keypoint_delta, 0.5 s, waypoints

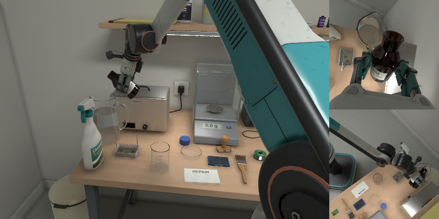R -163 323 965, -27 87 41, 20 -37 91, 69. Camera 583, 1 41 91, 100 -2 0

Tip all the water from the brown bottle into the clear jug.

R474509495584506526557504496
